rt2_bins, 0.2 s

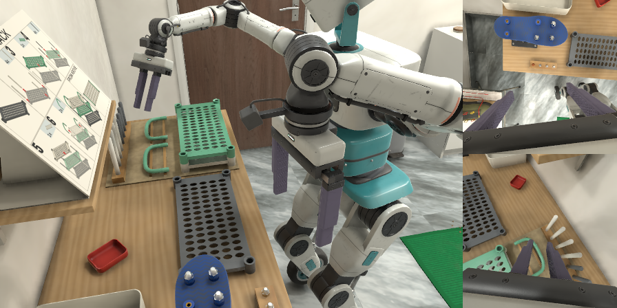R 572 -357 235, 44 29 -85, 65 -76 8, 32. L 439 400 345, 0 0 -100, 0 -100 0, 128. Base. Camera 709 802 786, -29 -78 -56, -92 39 -5

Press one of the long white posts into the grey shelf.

0 143 107 116 137 117 76 190 128 128 128 128 128 128 0 128 128 128
